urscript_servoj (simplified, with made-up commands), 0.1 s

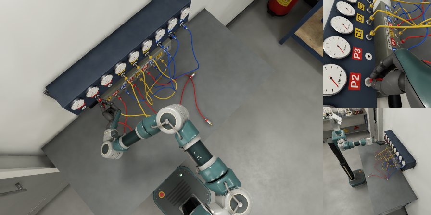R joints 95 11 -124 87 -152 97 56, 691 -64 331, 100 -1 1, -1 -91 -41, 0, tips 12 39 125, 21 54 126, 4 54 126, -9 40 66, -22 39 59. Torso joints 866. Base. Camera 326 -86 1322, 16 -15 -97, -69 -72 0
servoj([1.6502, 0.1885, -2.1644, 1.5264, -2.6451, 1.7002, 0.9818])
rq_move(255)
set_thumb([0.012, 0.039, 0.125])
set_index([0.021, 0.054, 0.126])
set_middle([0.004, 0.054, 0.126])
set_ring([-0.009, 0.040, 0.066])
set_little([-0.022, 0.039, 0.059])
set_torso([0.866])
set_base([0.000, 0.000, 0.0000])

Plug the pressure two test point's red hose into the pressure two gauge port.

servoj([1.6488, 0.1866, -2.1617, 1.5203, -2.6359, 1.7041, 0.9778])
rq_move(251)
set_thumb([0.014, 0.040, 0.124])
set_index([0.022, 0.056, 0.126])
set_middle([0.005, 0.060, 0.128])
set_little([-0.021, 0.039, 0.058])
set_base([0.000, 0.000, -0.0002])
